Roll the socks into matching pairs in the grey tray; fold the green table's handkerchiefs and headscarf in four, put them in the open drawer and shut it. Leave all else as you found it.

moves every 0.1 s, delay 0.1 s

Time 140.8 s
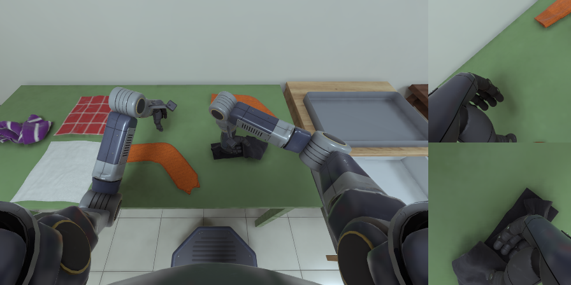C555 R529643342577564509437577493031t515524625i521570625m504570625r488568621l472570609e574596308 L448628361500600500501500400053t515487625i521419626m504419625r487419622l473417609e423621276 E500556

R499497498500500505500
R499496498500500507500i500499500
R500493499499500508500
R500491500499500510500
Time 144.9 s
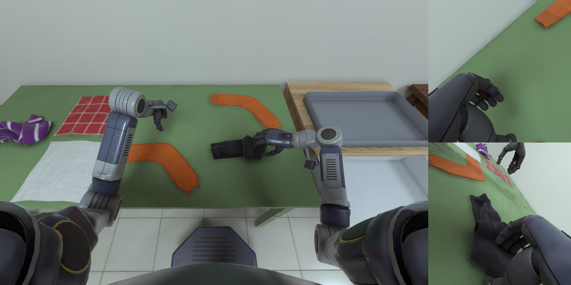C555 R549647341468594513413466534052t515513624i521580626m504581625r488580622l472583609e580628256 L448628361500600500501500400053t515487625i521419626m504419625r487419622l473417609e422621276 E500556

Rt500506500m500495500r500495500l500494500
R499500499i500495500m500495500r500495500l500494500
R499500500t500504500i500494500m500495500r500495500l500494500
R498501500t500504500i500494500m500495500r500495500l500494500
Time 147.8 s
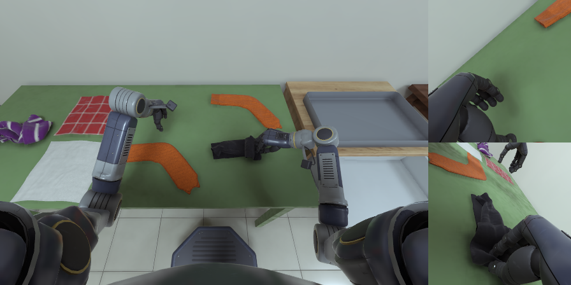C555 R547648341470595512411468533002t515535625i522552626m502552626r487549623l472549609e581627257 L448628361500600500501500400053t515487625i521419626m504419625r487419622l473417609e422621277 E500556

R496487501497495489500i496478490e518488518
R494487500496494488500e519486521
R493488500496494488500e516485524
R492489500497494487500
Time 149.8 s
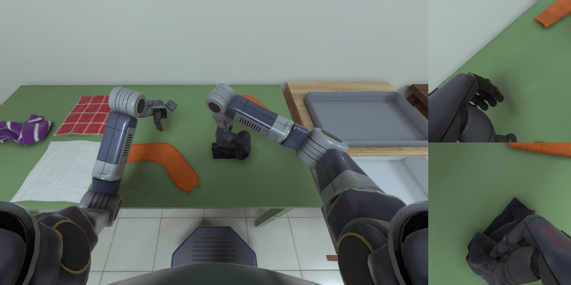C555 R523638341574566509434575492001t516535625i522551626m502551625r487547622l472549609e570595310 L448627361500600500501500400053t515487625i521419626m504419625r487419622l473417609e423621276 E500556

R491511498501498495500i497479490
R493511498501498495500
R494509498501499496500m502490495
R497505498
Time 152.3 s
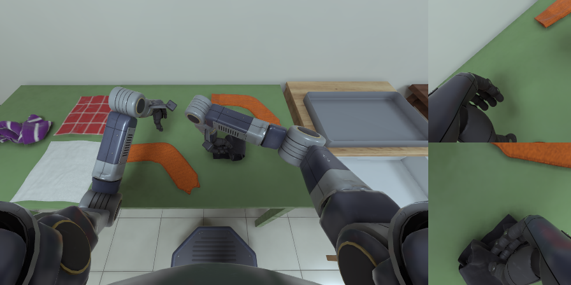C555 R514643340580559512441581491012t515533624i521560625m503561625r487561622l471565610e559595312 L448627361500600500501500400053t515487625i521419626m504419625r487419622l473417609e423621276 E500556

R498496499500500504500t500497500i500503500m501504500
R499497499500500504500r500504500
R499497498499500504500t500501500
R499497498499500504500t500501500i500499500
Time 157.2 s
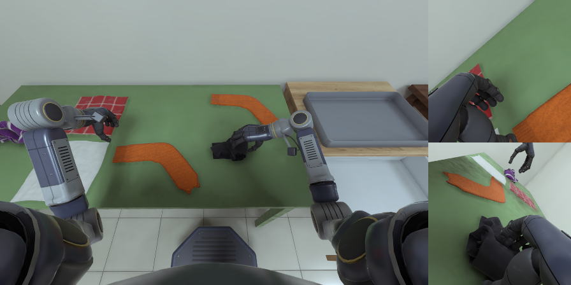C555 R530646343466594502406466506063t515508624i521585626m504585625r487586622l473588609e581624271 L407620343500600500501500400053t515487625i521419626m504419625r487419622l473417609e414622262 E500556

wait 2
Rt500504500i500496500m500496500r500496500l500496500
R499500499t500505500m500495500r500495500l500495500
Rt500505500i500496500m500495500r500495500l500496500
R499501499t500504500i500495500m500495500r500495500l500496500
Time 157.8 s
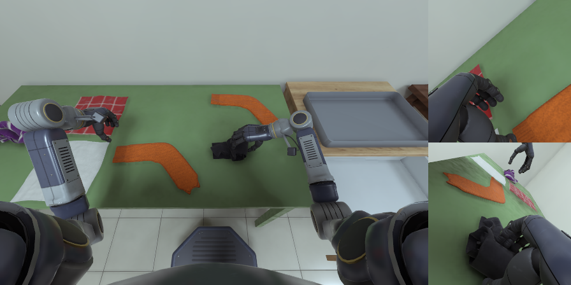C555 R529646343465594502406465505056t515511624i521582626m504582625r487582622l473583609e581624271 L407620343500600500501500400053t515487625i521419626m504419625r487419622l473417609e414622262 E500556

R499501499t500504500i500495500m500495500r500495500l500496500
R499501499t500504500i500495500m500495500r500495500l500496500
R499500500t500504500i500494500m500495500r500495500l500496500
R499500500t500504500i500494500m500495500r500495500l500496500
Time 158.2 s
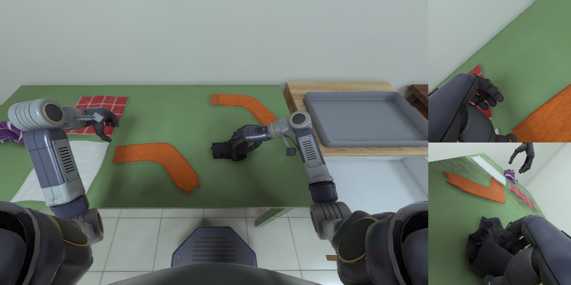C555 R529647343465594502406465505046t515516624i521577626m504576625r487576622l473579609e581624271 L407620343500600500501500400053t515487625i521419626m504419625r487419622l473417609e414622262 E500556

R499501499t500504500i500494500m500495500r500495500l500496500
Rt500504500i500494500m500495500r500495500l500496500
R499501499t500504500i500494500m500495500r500495500l500496500
Rt500505500i500493500m500495500r500495500l500495500
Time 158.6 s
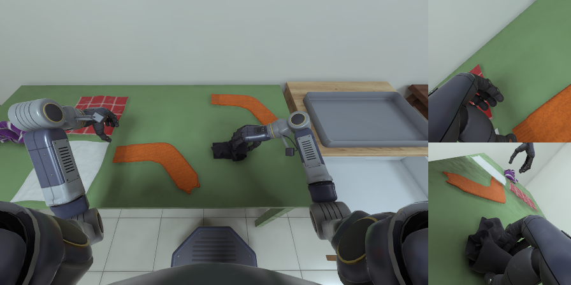C555 R528647343465594502406465505036t515520624i521570626m504571626r487570622l473574609e581624271 L407620343500600500501500400053t515487625i521419626m504419625r487419622l473417609e414622262 E500556

R500501499t500505500i500493500m500494500r500495500l500495500
R500501499t500505500i500492500m500494500r500495500l500495500
R499501499t500506500i500492499m500494500r500494500l500495500
R499502499t500506500i500491499m500494500r500494500l500495500
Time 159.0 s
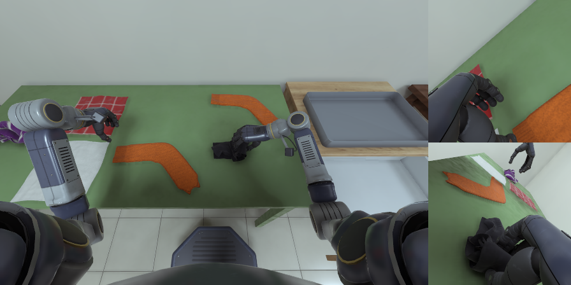C555 R528647343465594502406465505027t515523625i521564627m504566626r487565622l472568609e581624271 L407620343500600500501500400053t515487625i521419626m504419625r487419622l473417609e414622262 E500556

R499502499t500507500i500490499m500493499r500494500l500495500
R499502499t500503499i500495499m500493499r500494499l500495500
R499503499m500492499r500493499l500495500
Ri499498498m500493499r500494499l500494500
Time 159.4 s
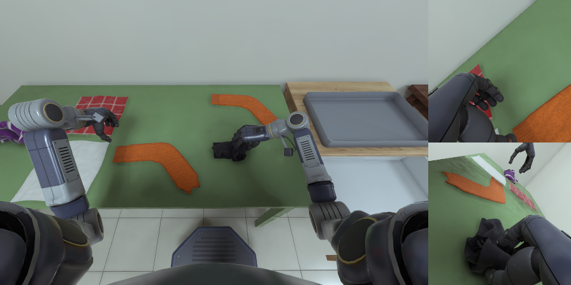C555 R527648343465594502406465505022t515524625i522561627m504561626r487559622l472561609e581624271 L407620343500600500501500400053t515487625i521419626m504419625r487419622l473417609e414622263 E500556

R500503499t501512498i499491498m500497498r500494500l500493500
Rt502525493i499485495m500494496
Rt503535487i499479492m500491495
Rt504535486i499478491m500490496r502493497
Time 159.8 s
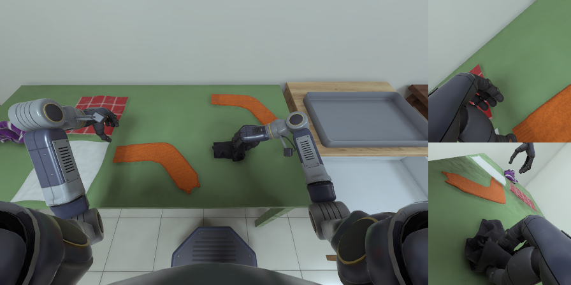C555 R527648343465594502406465505015t515530624i521559626m504559625r487555623l472554609e580624271 L407620343500600500501500400053t515487625i521419626m504419625r487419622l473417609e414622263 E500556

Rt503532487r502492497
Rm501491496
Rt502534485m501490496r501494497l500498500
Ri490481492
hold
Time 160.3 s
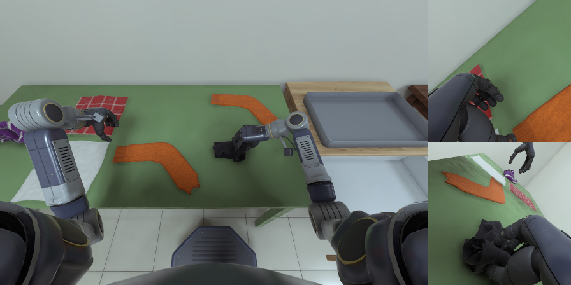C555 R527647343465594502407465505011t517530624i529555626m504557625r488553622l472553609e580624271 L407620343500600500501500400053t515487625i521419626m504419625r487419622l473417609e414622263 E500556

Rt502535485l501499500
Rm500490496r500495498l500499500
Rt502536485i490481492
Ri490480492l500499500
Ri492478491m501489496l500499500
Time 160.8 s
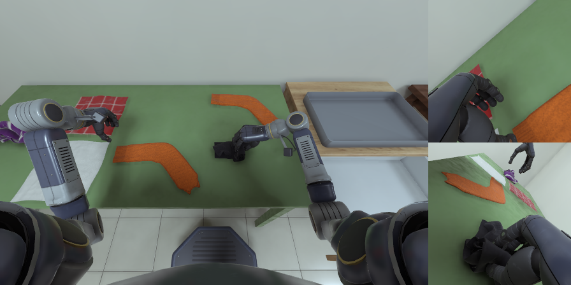C555 R527647343465594502406465505011t517532624i524557627m503557625r487553622l472551609e580624271 L407620343500600500501500400053t515487625i521419626m504419625r487419622l473417609e414622263 E500556

Rt503535484i497474489l500498500
Rm502488495
Ri496474489m502488495
hold
hold
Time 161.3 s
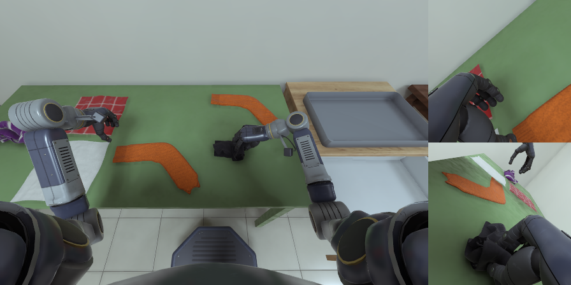C555 R527647343465594502407465505010t516532624i522557627m504557626r487553622l472549609e580624271 L407620343500600500501500400053t515487625i521419626m504419625r487419622l473417609e414622263 E500556

Rt503536484i497474489m501488495
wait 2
R500503500500500498500t503537484i496474489m500487495
R499500499500500495500
R498497499499499491500m501487494
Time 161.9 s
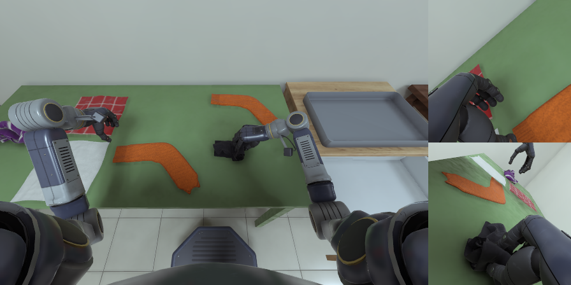C555 R527647343466594502406465505010t517531625i523556627m504556626r487552622l472549609e580624271 L407620343500600500501500400053t515487625i521419626m504419625r487419622l473417609e414622263 E500556

R497494500499499489500t503539483i497474488r501496498
R496491499499499488500m501487494
R495490498499499486500e508489517 L500499499
R494490498500499485500
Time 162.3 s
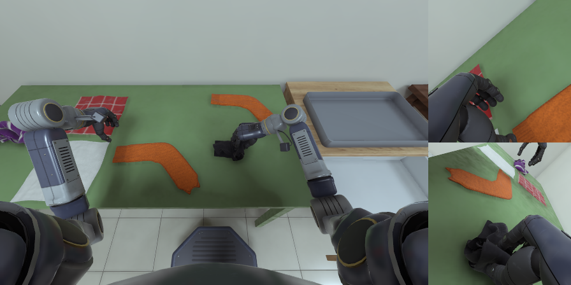C555 R526645343480598501402480504010t516531625i521556627m504555626r488551621l472549609e582621275 L407620343500600500501500400053t515487625i521419626m504419625r487419622l473417609e414622262 E500556

R494492499500499485500
R493493499500498484500i498474488
R492494498500498483500
R490495498500498483500t504540482
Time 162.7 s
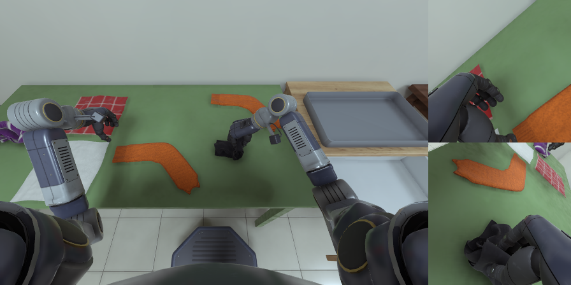C555 R524641343504600500400504502009t516530625i521555627m502554626r488550621l472549609e584616284 L406620343500600500501500400053t515487625i521419626m504419625r487419622l473417609e414622262 E500556

R490496498499498483500
R490497498500499483500
R490498498500499482500
R489498498500498482500
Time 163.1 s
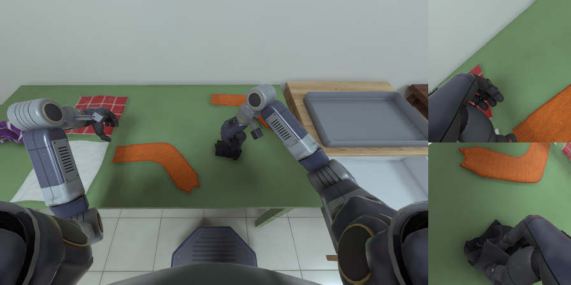C555 R520639342530595501405530499009t516530625i521555627m502553626r488550620l472549609e580609295 L407620343500600500501500400053t515487625i521419626m504419625r487419622l473417609e414622262 E500556

R489499498500498482500
R490501497501499483500
R490503498501499484500e479484518
R490504498501498484500
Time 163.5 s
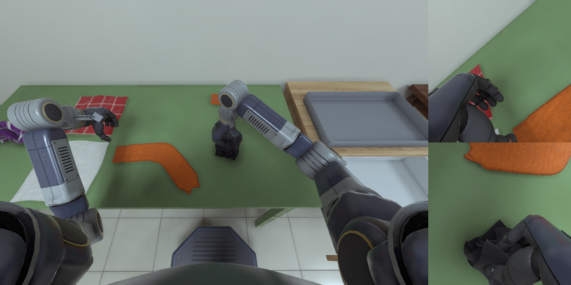C555 R517639342555583502417555497009t516530625i521554627m502553626r488550620l472549609e572602305 L407620343500600500501500400053t515487625i521419626m504419625r487419622l473417609e414622262 E500556

R491505498501498484500
R491506498501498485500
R492506498501499487500
R493506498501499488500
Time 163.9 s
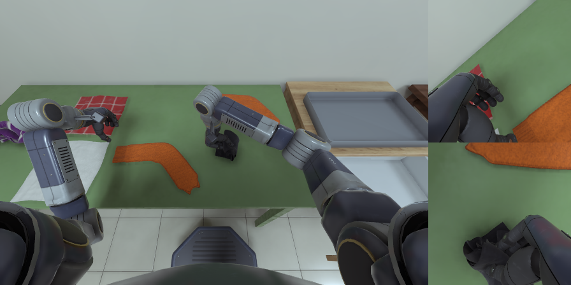C555 R513641341574568505432574496009t516530625i521554627m502553626r488550620l472549609e561596311 L407620343500600500501500400053t515487625i521419626m504419625r487419622l473417609e414622262 E500556

R494507497500499489500
R495506498501499491500
R497503499501499495500
hold
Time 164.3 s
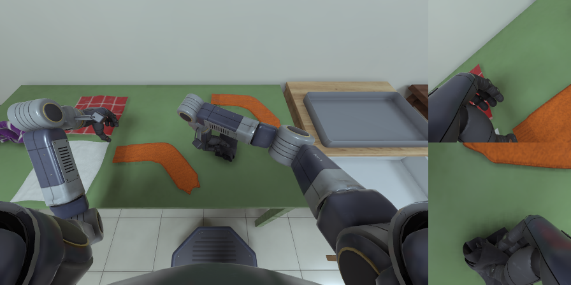C555 R510643341584554507446584496009t516530626i521554627m502553626r488550620l472549609e551594312 L407620343500600500501500400053t515487625i521419626m504419625r487419622l473417609e414622262 E500556

hold
R501499499500500500500
hold
hold
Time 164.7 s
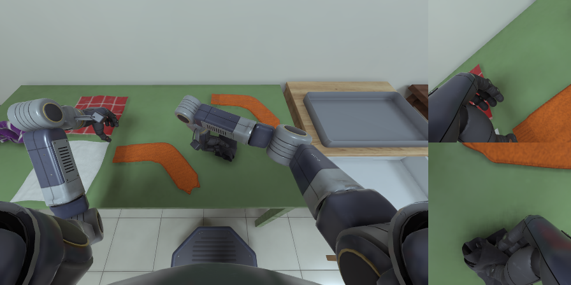C555 R510643341584553507447585496009t516530626i521554627m502553626r488550620l472549609e550594312 L407620343500600500501500400053t515487625i521419626m504419625r487419622l473417609e414622262 E500556

hold
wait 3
R501500499500500499500
hold
hold
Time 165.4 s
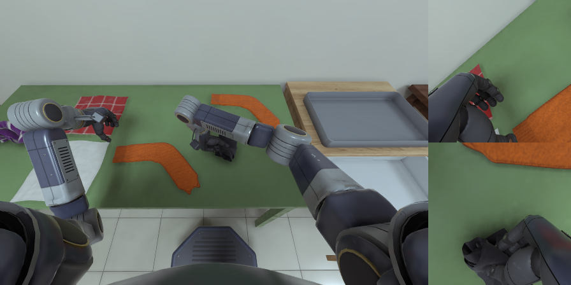C555 R510644341585553507447585496009t516530626i521554627m502553626r488550620l472549609e550594312 L407620343500600500501500400053t515487625i521419626m504419625r487419622l473417609e414622262 E500556

hold
R500496499500500502500i498476489
R499494499500500504500t503534486i498481492m502494496r500503500l499504501
R499494499500500504500t500514495i500500498m501508499r499512502l498513501
R499494499500500503500t499493499i499518499m501517500r499523502l499525501
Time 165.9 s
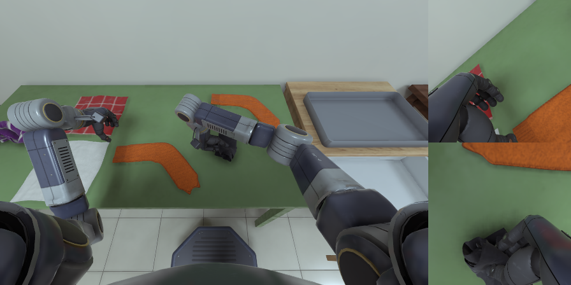C555 R509642341583556507445583496009t516530626i522554627m502553625r488550620l472549610e551594312 L407620343500600500501500400053t515487625i521419626m504419625r487419622l473417609e414622262 E500556

R498494499500500503500t498486500i497519500m501520500r500519500l501525499
R498495499499500504500t499484500i497518498m501517500l502516499
R499496499499500504500i498511498m501509499r500507499l502507499
R500496498500500504500t500498499i499504499m500502500
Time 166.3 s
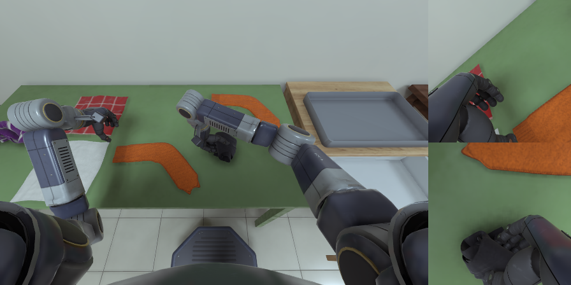C555 R508640341580560507440580495040t515519625i521573626m504574625r488572621l471576610e552594312 L407620343500600500501500400053t515487625i521419626m504419625r487419622l473417609e414622262 E500556

R500497498500500504500i501500500
R499497499500500503500i501498501
R499498499500500503500
R500498499500500504500i500499500
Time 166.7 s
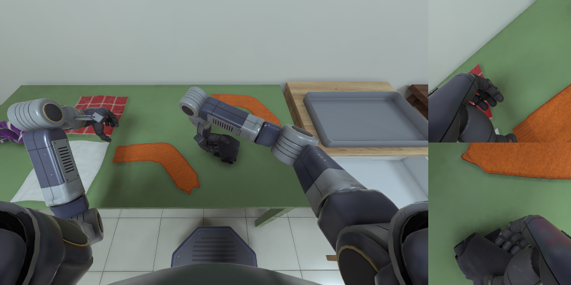C555 R507639341576564506436577495045t515517624i521577625m504577625r487576621l472578610e554594312 L407620343500600500501500400053t515487625i521419626m504419625r487419622l473417609e414622262 E500556

R501495499500500507500
R501492499499500509500
R501491499499500511500
R501490499499500512500
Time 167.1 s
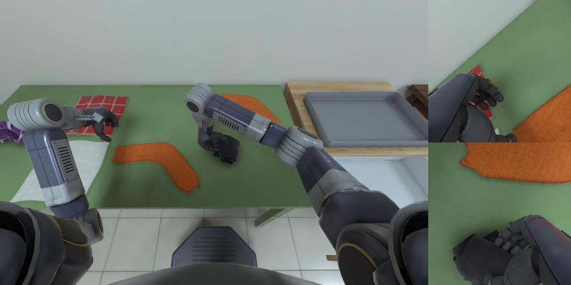C555 R507637341569572506429570494044t515517624i521576625m504577625r487577621l472578610e558595311 L407620343500600500501500400053t515487625i521419626m504419625r487419622l473417609e414622262 E500556

R501489499499500514500e517503496
R502489499499500515500
R503490499499500515500
R504490499499500516500
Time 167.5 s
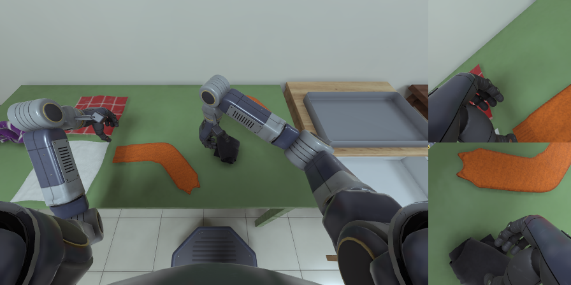C555 R506633341553585505416553493044t515517624i521576625m504577625r487577621l472578610e565598309 L407620343500600500501500400053t515487625i521419626m504419625r487419622l473417609e414622262 E500556

R506490500499500516500
R508491500498500516500
R509492500499500516500
R511492499499500515500
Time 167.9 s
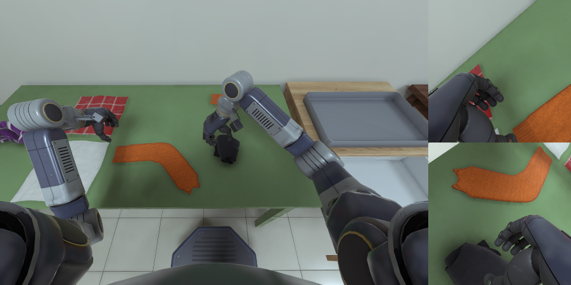C555 R507630341530595503405530492044t515517624i521576625m504577625r487577621l472578610e573603303 L407620343500600500501500400053t515487625i521419626m504419625r487419622l473417609e414622262 E500556

R511493499499500514500
R511495500499500513500
R510496500499500511500
R509497499499500509500
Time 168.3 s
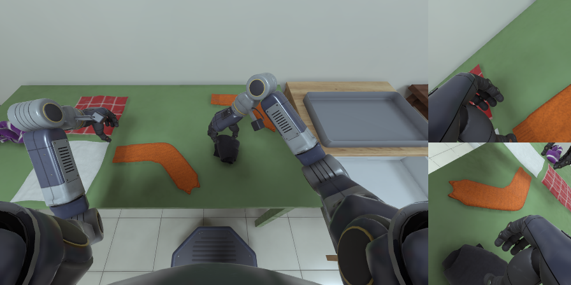C555 R511627341508600501401508492044t515517624i521576625m504577625r487577621l472578610e578609296 L407620343500600500501500400053t515487625i521419626m504419625r487419622l473417609e414622262 E500556

R506498499499500505500
hold
hold
hold
